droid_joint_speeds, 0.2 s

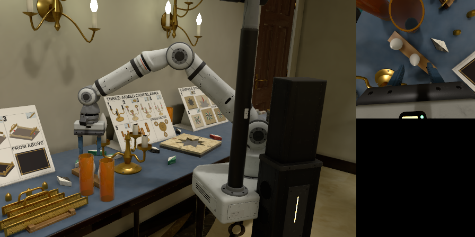R joints -68 42 79 0 58 82, 294 590 903, 0 1 -100, 23 97 1, 56. Torso joints 449. Base. Camera -933 681 1333, 91 -34 -23, -34 -94 4

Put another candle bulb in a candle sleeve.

[0.01, 0.08, 0.04, 0.00, -0.12, -0.01, 0.49, 0.000, 0.000, 0.000, 0.00]
